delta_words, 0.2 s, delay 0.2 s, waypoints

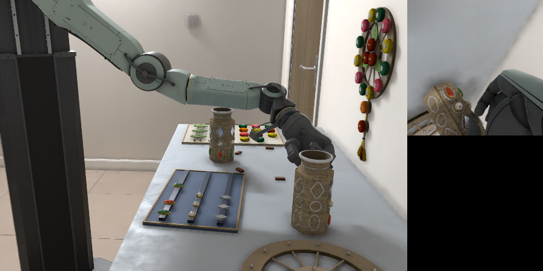R 240 319 793, -18 18 -97, 85 52 -6, 6, tips 22 38 128, 24 75 130, 8 53 89, -13 49 79. Camera 431, 0 29 96, 100 -1 0

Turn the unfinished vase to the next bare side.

R up 25 away 10 tipaway 12 cw 8 tipright 9 open 1t500500500i500500500m500499500r500500500
